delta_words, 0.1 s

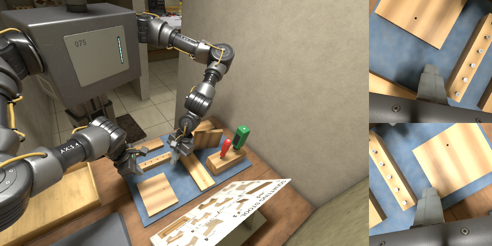R -123 620 367, 36 93 8, 21 0 -98, 0. L 8 637 436, -26 93 -27, -73 0 69, 0. Base. Camera 723, 6 68 73, 100 -9 0

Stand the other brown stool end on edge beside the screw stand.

R left 26 down 33 near 25 tipaway 0 open 1 L left 11 down 35 near 21 tipaway 0 open 1 B500500500
